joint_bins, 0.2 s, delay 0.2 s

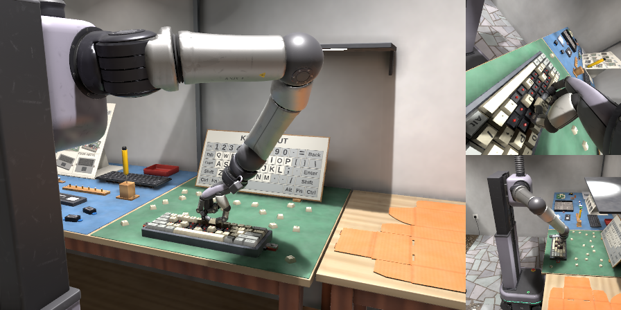R joints 101 61 33 110 -42 -24 -89, 354 -161 32, 0 0 -100, 3 100 0, 5, tips 14 25 91, 16 49 92, 6 37 56, -9 35 50. Torso joints 806. Base. Camera -497 -587 421, 89 39 -22, 40 -92 -1

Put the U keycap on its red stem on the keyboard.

126 127 129 127 129 129 127 0 128 128 128 128 128 128 128 128 128 128 128 128 128 128 128 128
